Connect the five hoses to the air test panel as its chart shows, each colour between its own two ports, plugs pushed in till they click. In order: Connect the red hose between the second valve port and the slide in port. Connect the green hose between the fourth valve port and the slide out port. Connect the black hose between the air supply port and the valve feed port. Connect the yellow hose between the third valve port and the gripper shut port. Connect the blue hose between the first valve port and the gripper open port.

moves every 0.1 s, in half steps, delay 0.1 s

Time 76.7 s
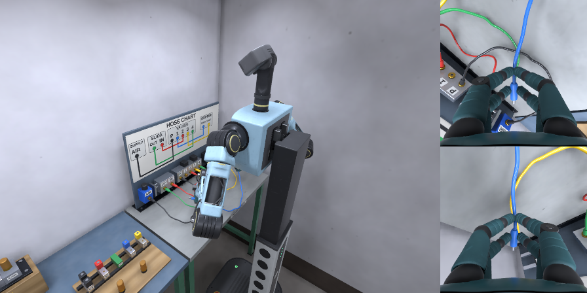C527 R534700558474591531408486463000t518495632i519509632m481512630r481489630e620637516 L478699479479590538503539408000t519507631i519494632m481489630r481512630e495643380

R400498557486430462500e385546648 L482500660485584489500
R402498558476434454500e357540644 L478500660483582477500
R404500558467442452500 L474502653483576469500
R408504555463448453500i500469480 L470506642484568465500
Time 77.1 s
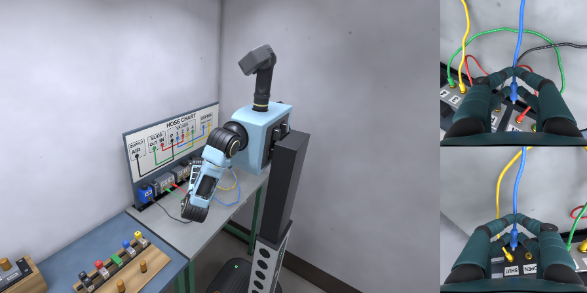C527 R519701566484597516426499432000t518497631i519508631m481512630r481489630e605644537 L475700503500594535464533413000t519507631i519494632m481489630r481512630e482650404

R417508549467460460500t500521488 L466510618489552468500i500532478
R429508542475470471500 L463514592494538475500
R444504533484482483500 L463512565498522482500
R458500524 L465508545
